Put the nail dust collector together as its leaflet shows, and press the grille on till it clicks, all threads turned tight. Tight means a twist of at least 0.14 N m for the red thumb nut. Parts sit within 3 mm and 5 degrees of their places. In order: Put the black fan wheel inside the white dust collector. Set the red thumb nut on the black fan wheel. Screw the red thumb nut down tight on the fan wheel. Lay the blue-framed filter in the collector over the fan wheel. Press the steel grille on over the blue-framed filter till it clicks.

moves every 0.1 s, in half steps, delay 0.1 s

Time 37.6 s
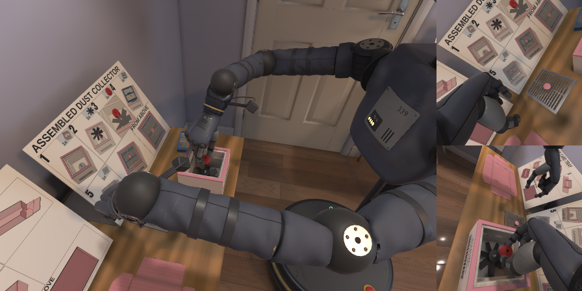C544 R494635378500600500444500417009t515530624i515564625m506545562r490543556l478541551e544602468 L456628326500600500576500435023t515479624i515427625m507456574r490460566l478461559e549590296

R500546500501502502500
R500534500
R502524499
R502518499
R500508500e498496501
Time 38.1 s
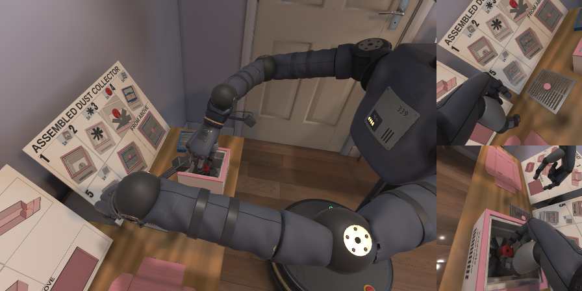C544 R494646378500600500443500418009t515530624i515563625m506545562r490543556l478541551e546608468 L456628326500600500576500435023t515479624i515427625m507456574r490460566l478461559e549590296

hold
hold
hold
R500500500500522500500
R500500500500548500500
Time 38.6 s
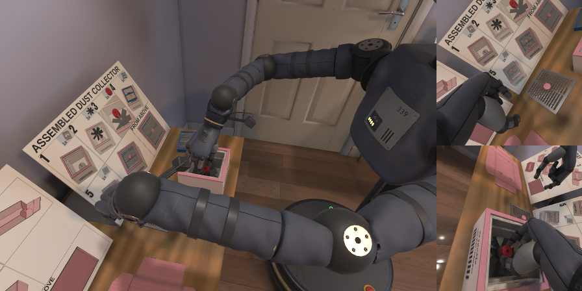C544 R494646378500600500438500422009t515530624i515563624m506545562r490543556l478541551e546607468 L456628326500600500576500435023t515479624i515427625m507456574r490460566l478461559e549590296

R501500502502576499500e498522478
R499500503501596497500
R499500503500606500500
R499500503501610502500
R499500503500612500500e480512409
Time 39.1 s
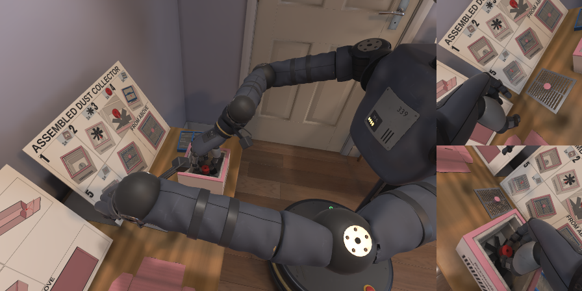C544 R494646378500600500400500496009t515530624i515563625m506545562r490543556l478541551e543613456 L456628326500600500576500435023t515479624i515427625m507456574r490460566l478461559e549590296

R500500504500612500500
R502500503502608499500e478478410
R504500502502604499500e464420426
R504500502502588499500e466396444
R503498505502568499500t501513496i502487496e478414453
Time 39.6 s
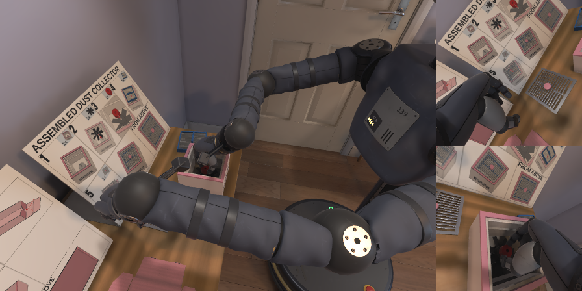C544 R494646379500600500439500579009t516530624i515563624m506545562r490543556l478541551e536601435 L456628326500600500576500435023t515479624i515427625m507456574r490460566l478461559e549590296

R502498503500526500500t501506499i501494499e488434484
R503498501499478498500t499500500i500501500e492444517
R503498501499436498500t499499500i500502500e496440554
R503500501499406498500t499498500i500503500
R503500501499390498500t499497500i500503500
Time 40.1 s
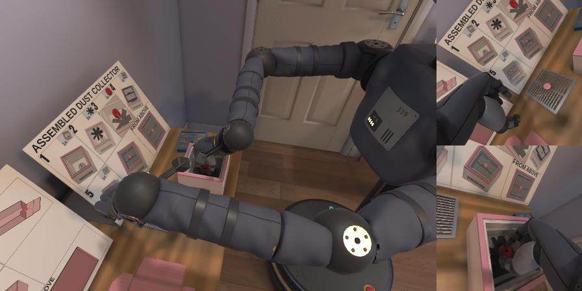C544 R494646379500600500427500568013t517527624i515565625m506545562r490543556l478541551e534587436 L456628326500600500576500435023t515479624i515427625m507456574r490460566l478461559e549590296

R502500499499386498500
R503500498499384498500m500499502r500499502l500499501
R503500498497384499500t499501500m500499512r500497510l501498508e527490594
R503498498498390501500t499505500i500497500l501498509 Le501494497
R503498498498396501500t499504500i500502500e522474555 Le502492496
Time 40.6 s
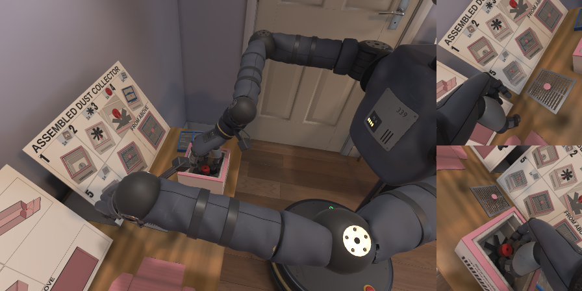C544 R495646379501600502407502463014t515526624i515568625m507543572r490540564l479539557e540582464 L456628326500600500576500435023t515479624i515427625m507456574r490460566l478461559e549590296

R503498498497406499500t500501500i500501500e514462531 Le501494497
R500496500496424500500t501504499i501495499m500500499l500500499
R497494499497460502500t501510497i501488497m500500497r500500497l500500497
R500498500498508501500t501515496i502483496l501500497e500490500
R502500499500546500500m500500497r500500497l501501497e495474484
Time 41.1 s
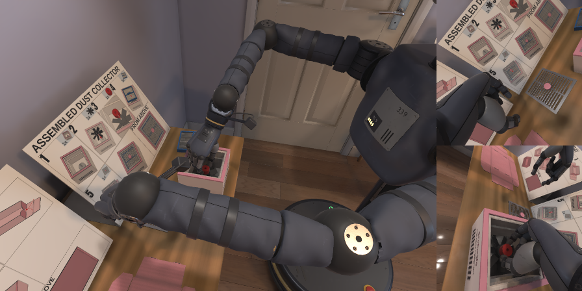C544 R495646379500600501434501425009t516531623i515567625m507543572r490540563l479539557e541577468 L456628326500600500576500435023t515479624i515427625m507456574r490460566l478461559e549588295

R502498499500566500500m500500497r500500497
R502498499498576501500t502514496i502484496m500500497l500500498
R500500500498588501500m500500497r500500497l500500498
R500500500500602500500t504514496m500500497l500500498e476502430
R500500500502610499500i502485495m500500497r500501497l500501498
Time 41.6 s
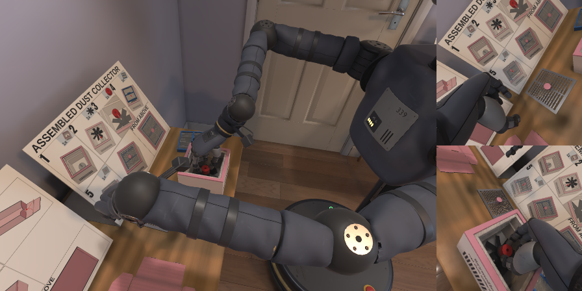C544 R495646379501600500400501490009t514531624i516566625m507544567r490540559l479540554e538576457 L456628326500600500576500435023t515479624i515427625m507456574r490460566l478461559e549589295

R500500500502612499500
R501500502500612500500t503515495m500500497r500501498l500501498e484516404
R501500502500612500500
R501498502503596501500
R503498501502574499500i501487496m500501499r500501499l500501499
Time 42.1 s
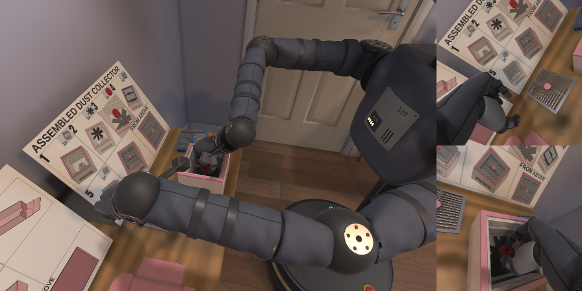C544 R494646379501600499438501578009t515530624i516565625m507544563r490541557l478541551e534581434 L456628326500600500576500435023t515479624i515427625m507456574r490460566l478461559e549589295

R501500502500532500500t501507498i501494498m500501500
R501500502500482500500t500499500i501500500m500500501r500500501l500500501e498490513
R502498503500438500500t500498500i501501500m500499501r500499501l500499501
R501500502500408500500t499497500i500502500e504470575
R500500500500392500500t499497500i500503500
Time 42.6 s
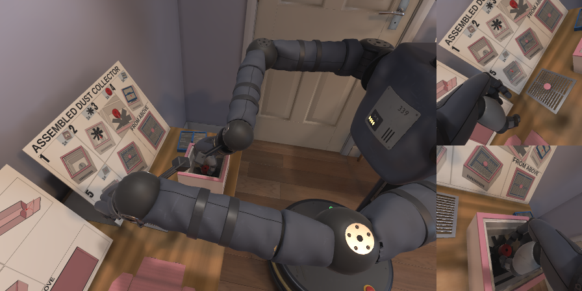C544 R495646379501600500421501561012t515528624i516567625m507544564r491541557l478541552e534579440 L456628326500600500576500435023t515479624i515427625m507456574r490460566l478461559e549589295

R500498500500388500500i500502500
R500498500500388500500t500497500m500500504r500500502l501499502e520486593
R501498502498390501500t500497500i499501500m500500506r500499506l501498503
R500498500498398501500m500500506l501499505e524492574
R500500500497410499500m500500506r500500503e521486553
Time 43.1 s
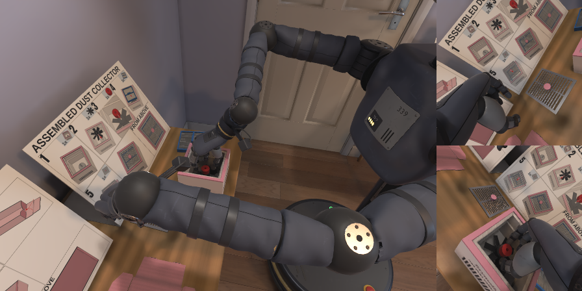C544 R495646379500600501406501465018t515524624i515570625m507543569r491540562l479539555e539575462 L456628326500600500576500435023t515479624i515427625m507456574r490460566l478461559e549589295

R500500500499418498500t500502500i499499500m499500505r499501504l500500505e514480531
R500498500497428499500t500504500i500497500
R499498498498440501500i500496500l500500502
R498498501498462501500t500503500i500496500
Rt500503500i500496500
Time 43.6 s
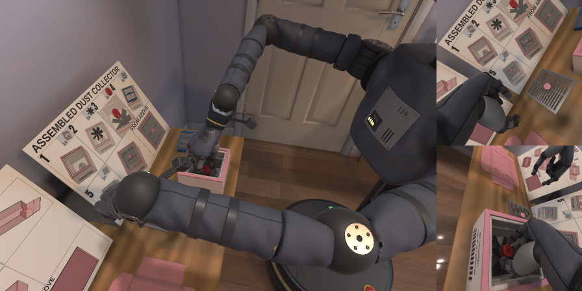C544 R495646379500600501442501418013t515527624i515567625m506543574r490541566l479539560e541574468 L456628326500600500576500435023t515479624i515427625m507456574r490460566l478461559e549589295

R500500500i500499500
Ri500497499
Rt501506499i501492498m500500498r500500497l500500498
R500500500500518500500t501509498i501489497m500500497l501500497
R500500500502542499500r500500497
R501500502502564499500t501510497i501488497m500500497r500500497l501501497
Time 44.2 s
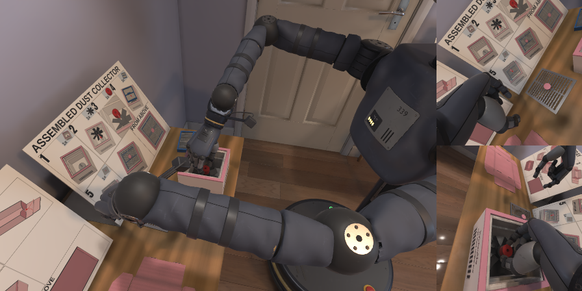C544 R495646379500600500435501424009t515530624i515565625m506543572r490541564l479539557e541573467 L456628326500600500576500435023t515479624i515427625m507456574r490460566l478461559e549589295

R501500502500580500500t501511497i502487497m500500497
R501500502501590502500t501512497i502485496m500500497r500500497l500500498
R500500500501602502500t502513496i503483495m500500497r500501497l500500498
R500500500500610500500t501513496m500500497l500500498e476510423
R501500502500612500500m500500497r500501497l500501498
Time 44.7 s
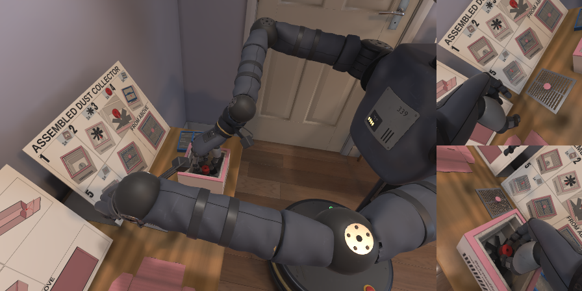C544 R495646378501600500401501484008t515531624i515565625m506543568r490541560l479540554e538574458 L456628326500600500576500435023t515479624i515427625m507456574r490460566l478461559e549589295

R501500502500610500500t501514496m500500497l500501498e483510407
R501500502502610499500
R501500502502602499500m500501498r500501498l500501498
R504500502502582499500
R504500502502546499500t501509497i501491497r500501500l500500499
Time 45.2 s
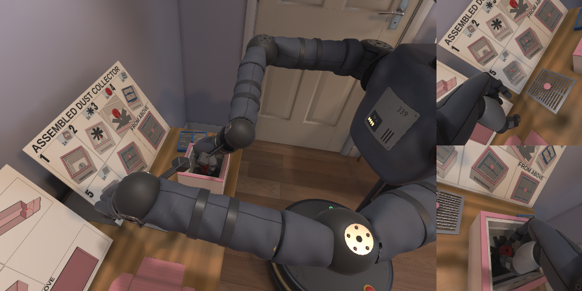C544 R494646378501600499440501580009t515530624i516564625m506544563r490542556l478542551e534580432 L456628326500600500576500435023t515479624i515427625m507456574r490460566l478461559e549589295

R503500501500496500500t500502500i500498500m500499501r500499501l500499501e500494500
R501500502500450500500t499499500i500501500e499482533
R502500503500416500500t499497500i500502500
R501500502500396500500t499496500i500503500e506474583
R500500500498388501500t499496500i500503500
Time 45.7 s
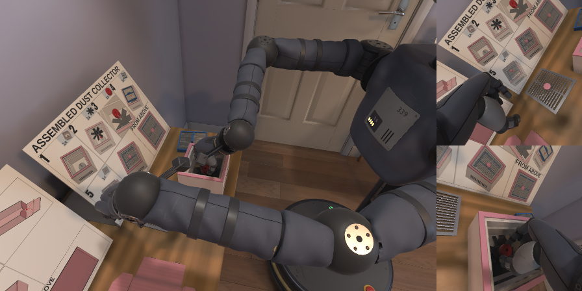C544 R495646379501600500418501558012t516528624i516567625m506543564r490541557l478541552e535576442 L456628326500600500576500435023t515479624i515427625m507456574r490460566l478461559e549589295

R500498500498388501500e519480596
R501498502500390500500t500497500m500500503r500500502l501500502
R500498500500394500500t500505500i499496500m500500510r500499509l501498508
R500498500498406501500t500505500e521490557
R500500500497416499500i499495500e517482539
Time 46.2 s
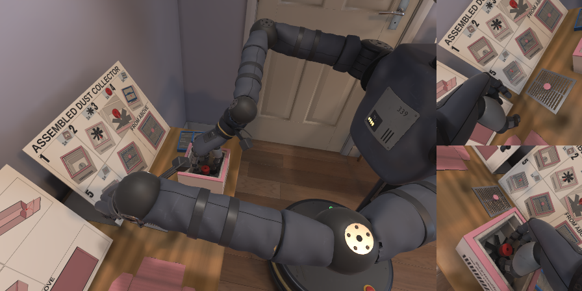C544 R495646379501600502408501461014t515527624i515568626m506542570r490540562l479539557e540573463 L456628326500600500576500435023t515479624i515427625m507456574r490460566l478461559e549589295

R500500500497426499500t500501500i500497499m500501502
R498498501497436499500t500505499i501492498m500501499r500500499l500501499
Rt501511497i503486496m500500497r500500497l501500497e502496503
R500498500500512500500t501514496i503483495l501501497
R502498499501550502500m500500497r500500497e497474483
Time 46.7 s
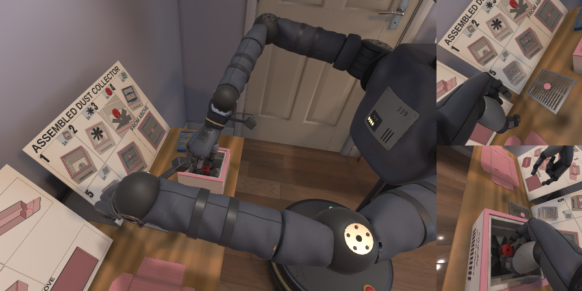C544 R495646379501600500437501422008t516531624i516566625m506543572r490540564l479539558e541571466 L456628326500600500576500435023t515479624i515427625m507456574r490460566l478461559e549589295

R502498499500568500500m500500497r500500497l501500498
R500498500500576500500t503514496i502483495m500500497l500500498e489494471
R500498500501586502500m500500497r500500497l500500498
R501498502501600502500m500500497l500500498e480500433
R501498502501610502500m500500497r500501497l500501498
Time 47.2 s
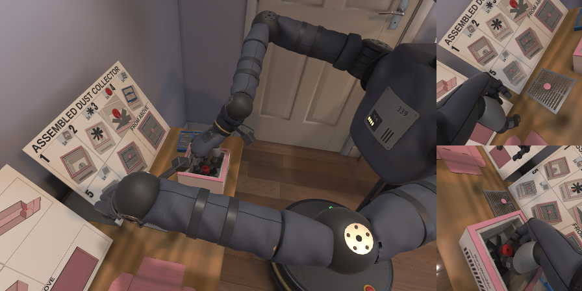C544 R495646379501600500404501471008t515531624i516565625m506543568r490540560l479540555e539569459 L456628326500600500576500435023t515479624i515427625m507456574r490460566l478461559e549588295

R500498500503612501500e480510407
R501498502502612499500t502512496i501486496m500501498l500501498
R501498502500610500500t502510497i501488497m500501498r499501498e491522412
R501498502501596502500t501505498i500494498l500501499
R503498501503574501500m500501499
